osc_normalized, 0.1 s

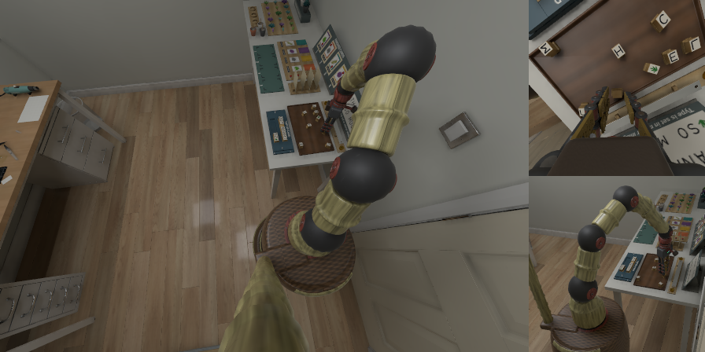R 542 -308 62, 1 0 -100, 83 -56 1, 31. Base. Camera 32 174 869, 36 -9 -93, -25 -97 0

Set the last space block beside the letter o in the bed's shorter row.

[0.000, -0.002, -0.012, 0.000, 0.000, 0.000, 0.53, 0.000, 0.000, 0.000]
